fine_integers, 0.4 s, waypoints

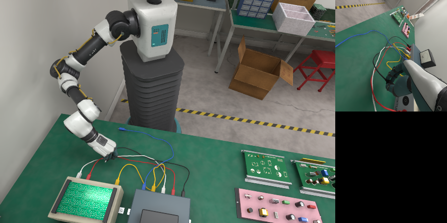R 424 -398 93, 9 -13 -99, 62 78 -5, 8, tips 15 36 124, 24 58 126, 6 60 126, -10 43 56, -22 42 51. Base. Camera 822 -353 870, -53 32 -78, 43 90 8
42407,-39757,9321,9842,28419,-1404,835,1463,3553,12444,2413,5803,12619,621,5972,12551,-988,4271,5565,-2203,4158,5090,0,0,0

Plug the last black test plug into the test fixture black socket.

44493,-43009,8753,6055,29643,-1063,0,1563,4104,12295,2321,5405,12515,615,5717,12431,-988,4171,5865,-2098,4058,5345,5,13,0
